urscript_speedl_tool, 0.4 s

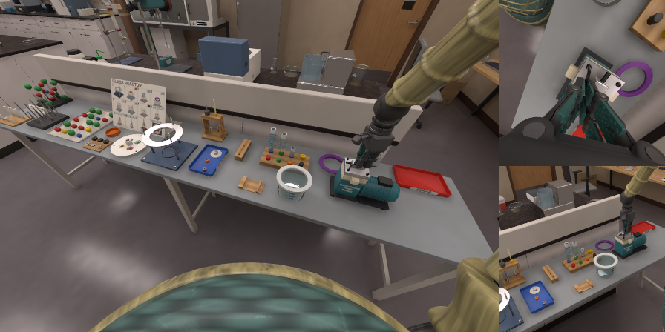R 436 487 488, 8 100 -2, 9 1 100, 4. Base. Head 0 46. Camera 695, 0 72 70, 100 0 0

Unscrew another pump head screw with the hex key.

speedl(in_tool([0.031, 0.070, -0.001, -0.14, -0.01, -2.09]), a=5)
rq_move(255)
set_base([0.000, 0.000, 0.000])
set_head([0.00, 0.00])
